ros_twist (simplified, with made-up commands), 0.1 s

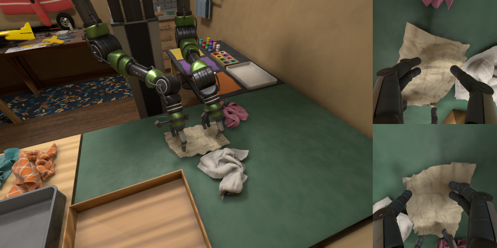R 518 40 49, 0 0 -100, -100 -7 0, 73, tips 0 -55 146, 12 35 147, -12 35 147. L 525 191 52, 0 0 -100, 97 24 0, 58, tips 0 40 146, 12 -35 147, -12 -35 147. Base. Camera 985 -63 600, -69 21 -70, 32 95 -4

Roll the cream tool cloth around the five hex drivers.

right_twist: {linear: {x: -0.078, y: -0.057, z: 0.024}, angular: {x: 0.00, y: 0.00, z: -0.18}}
right_gripper: {position: 0.066}
right_thumb: {thumb_x: 0.000, thumb_y: 0.043, thumb_z: 0.000}
right_index: {index_x: 0.000, index_y: 0.000, index_z: 0.000}
right_middle: {middle_x: 0.000, middle_y: 0.000, middle_z: 0.000}
left_twist: {linear: {x: -0.079, y: 0.079, z: 0.024}, angular: {x: -0.01, y: 0.00, z: -0.13}}
left_gripper: {position: 0.059}
left_thumb: {thumb_x: 0.000, thumb_y: 0.000, thumb_z: 0.000}
left_index: {index_x: 0.000, index_y: 0.000, index_z: 0.000}
left_middle: {middle_x: 0.000, middle_y: 0.000, middle_z: 0.000}
cmd_vel: {linear: {x: 0.000, y: 0.000}, angular: {z: 0.00}}
